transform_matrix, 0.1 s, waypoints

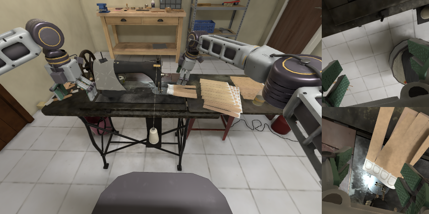R 807 -98 844, 21 21 -95, -98 2 -21, 89. L 526 347 912, 0 0 -100, 0 -100 0, 112. Camera 110 3 1254, 73 2 -68, 2 -100 0
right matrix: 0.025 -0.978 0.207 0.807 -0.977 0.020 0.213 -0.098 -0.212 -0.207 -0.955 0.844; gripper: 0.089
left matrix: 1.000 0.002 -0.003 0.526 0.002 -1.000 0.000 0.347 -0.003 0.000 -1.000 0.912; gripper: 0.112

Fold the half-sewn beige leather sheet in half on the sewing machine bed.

right matrix: -0.063 -0.977 0.203 0.803 -0.983 0.096 0.158 -0.101 -0.174 -0.190 -0.966 0.837; gripper: 0.050
left matrix: 1.000 0.001 -0.002 0.526 0.001 -1.000 0.000 0.347 -0.002 0.000 -1.000 0.912
